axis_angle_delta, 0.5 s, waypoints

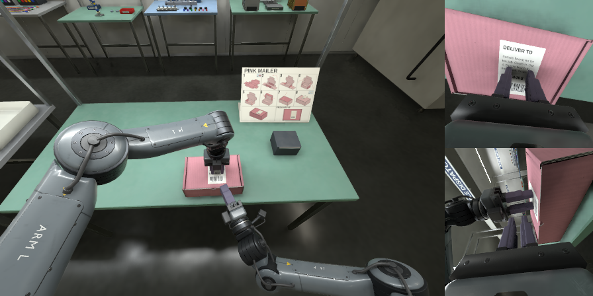R 493 39 125, 85 52 -1, 0 0 -100, 13. L 592 82 91, 0 0 -100, 20 -98 0, 30. Base. Head 8 52. Camera 234 10 712, 61 8 -79, 14 -99 0

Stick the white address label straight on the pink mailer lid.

right position: 0.1 0.1 0.0; rotation: 0.67 -0.74 0.01 0.2
left position: -1.9 -0.4 1.2; rotation: -0.36 0.86 0.36 0.1
base: 0.0 0.0 0.0
